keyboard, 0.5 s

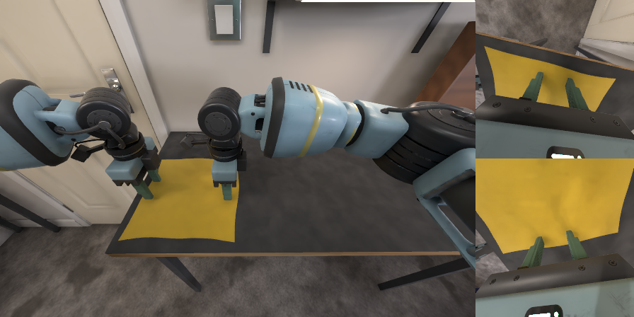R -25 338 252, 1 100 0, 1 0 100, 45. L -226 338 255, 0 100 0, 0 0 100, 45. Base. Head 0 43. Camera 362, 0 68 73, 100 0 0

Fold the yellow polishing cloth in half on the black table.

R> f6 s1 L> d1 f6
